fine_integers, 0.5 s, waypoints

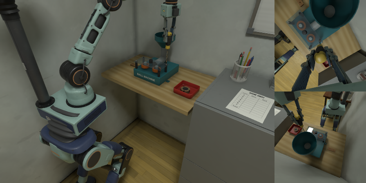R 545 -250 1087, 0 0 -100, 87 -50 0, 32. Base. Camera -446 -622 1425, 70 43 -57, 50 -86 -2
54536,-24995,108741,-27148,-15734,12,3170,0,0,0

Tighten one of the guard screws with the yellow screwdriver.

54605,-25008,109825,-29371,-11172,165,2262,-33,0,0
